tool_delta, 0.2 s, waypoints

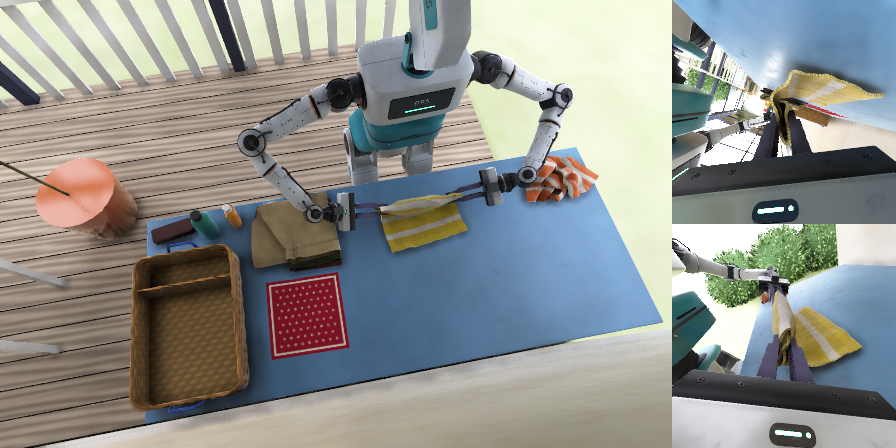R 137 1210 541, 95 27 18, 3 47 -88, 16. L 374 1210 583, -95 26 -16, 26 47 -85, 17. Base. Camera 1296, -3 93 37, 100 3 0

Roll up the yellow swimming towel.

R508500497501504510499 L491503498502496489498 B500500500
